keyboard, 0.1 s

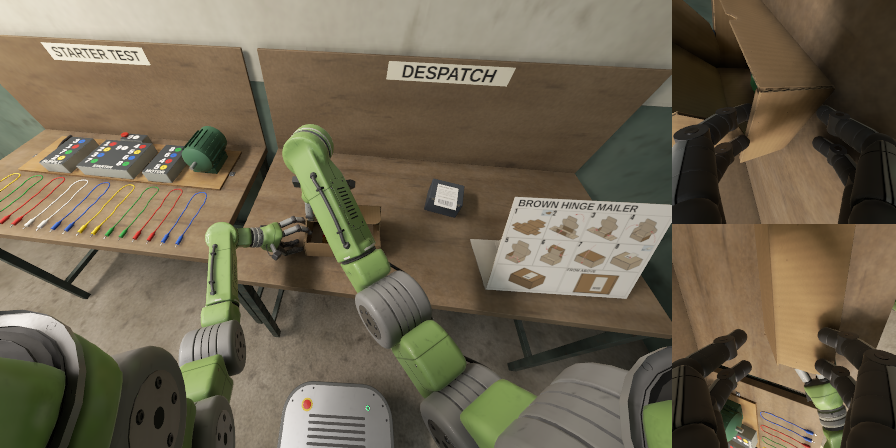R -43 519 475, 2 93 37, -6 37 -93, 70, tips 18 -44 147, 18 42 146, -18 41 147, -18 -44 146. L -114 705 485, 77 52 38, -44 85 -29, 60, tips 18 40 147, 18 -36 147, -18 -45 146, -18 40 147. Base. Camera 1558, 0 79 61, 100 0 0

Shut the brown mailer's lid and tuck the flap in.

R> a1 f7 s1 i1 z7 middle 0 1 0 L> a1 r1 e1 z7 index 0 -1 -1 middle 0 1 0
